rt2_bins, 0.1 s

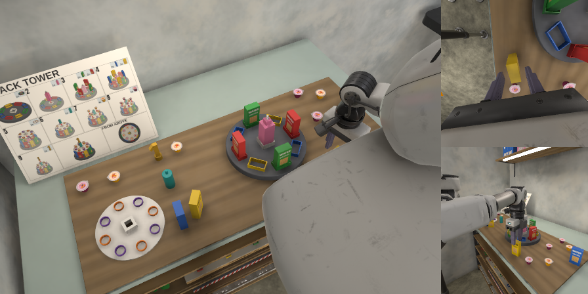R 491 -203 95, 0 0 -100, 96 28 0, 44. Base. Camera 82 297 862, 58 -22 -78, -42 -91 -6

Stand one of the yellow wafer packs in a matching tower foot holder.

0 128 128 124 128 128 128 153 128 128 128
